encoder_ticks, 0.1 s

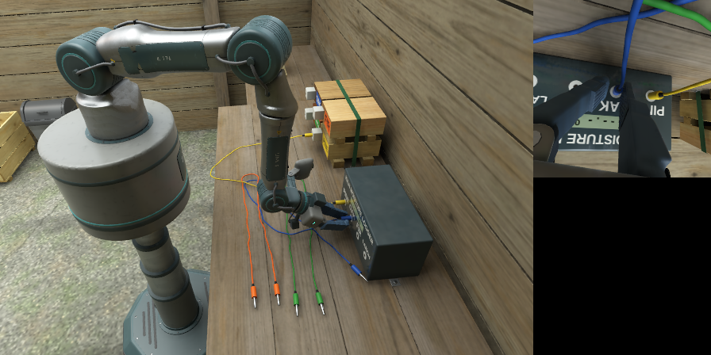R joints 34 77 107 -28 -60 8, 583 -256 55, 83 -8 -56, 19 97 14, 22. Torso joints 410. Camera 193 -873 810, 20 74 -65, 96 -29 -4
2439,2920,3269,1731,1366,2135,22,410

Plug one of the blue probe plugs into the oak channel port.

2441,2912,3286,1738,1357,2128,22,410
